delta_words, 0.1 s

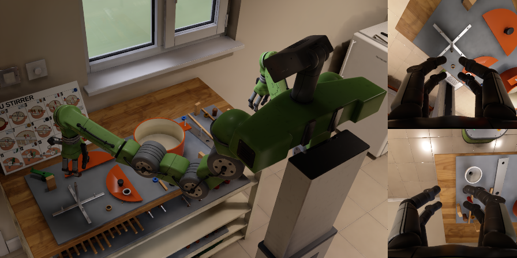R 392 1164 1527, 0 100 0, -82 0 -57, 44, tips 18 -30 147, 18 30 146, -18 30 146, -18 -30 146. L -358 1142 1057, 0 100 0, 19 0 98, 22, tips 18 19 146, 18 -19 147, -18 -19 147, -18 20 147. Base. Camera 1367, 4 65 76, 100 -7 0

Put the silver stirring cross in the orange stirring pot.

R right 2 up 1 near 1 tipaway 0 open 1t500500500i500500499m500500499r500500499 L right 2 up 2 near 1 tipaway 0 open 1i500500500m500500500r500500500 B500500500
